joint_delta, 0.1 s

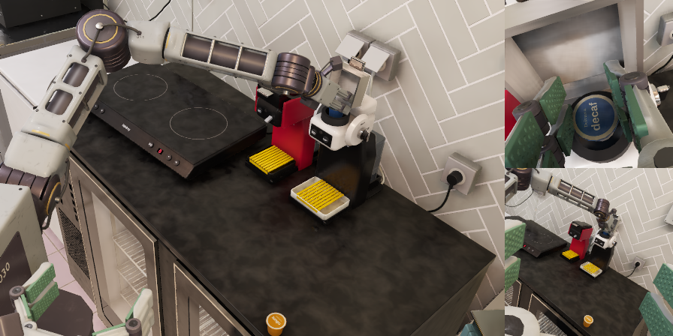R joints 45 53 4 140 -61 58 -1, 328 -96 1450, 19 98 -7, 98 -19 2, 112. L joints -14 122 7 88 -110 53 72, 650 703 1270, 56 60 -57, 74 -67 1, 40. Torso joints 390. Camera 517 -484 1961, -5 78 -62, 99 10 6

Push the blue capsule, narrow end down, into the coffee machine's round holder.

R501500499500500500500501 L497499502497505499497505
